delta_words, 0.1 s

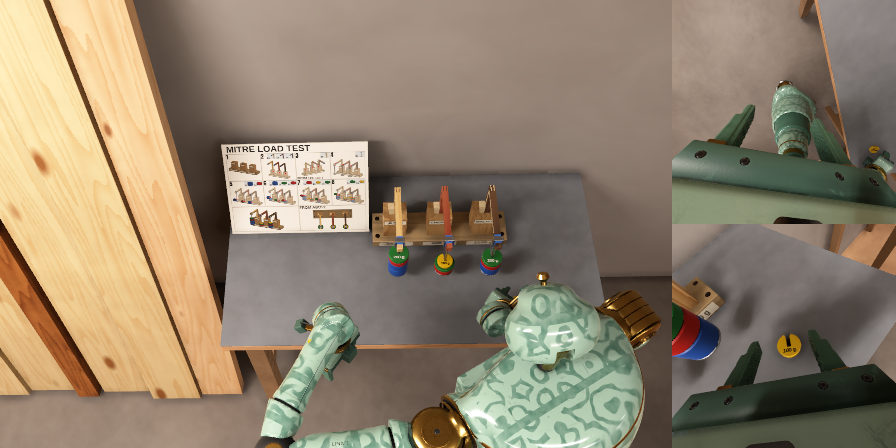R 422 1891 800, 46 69 56, 77 0 -64, 66. L -66 1648 546, 3 100 -6, 59 4 81, 78. Base. Camera 1961, -4 87 49, 100 5 0

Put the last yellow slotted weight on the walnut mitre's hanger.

R right 2 down 8 away 1 tipaway 0 L right 0 B500500500
